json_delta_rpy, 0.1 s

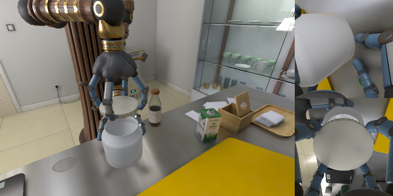R 905 -198 244, 0 0 -100, 76 -65 0, 126, tips 0 -74 179, 73 -1 178, -1 71 178, -73 -1 178. L 838 -173 40, 68 -24 -69, -70 -50 -51, 140, tips 0 44 179, 115 3 175, -2 -115 174, -44 0 178. Camera 1351 -370 508, -75 48 -46, 54 84 -1

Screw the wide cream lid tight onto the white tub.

{"right": {"position": {"x": 0.0, "y": 0.3, "z": -6.6}, "rotation": {"roll": 0.0, "pitch": 0.0, "yaw": 1.0}, "grip": 0.57}, "left": {"grip": 0.64}}
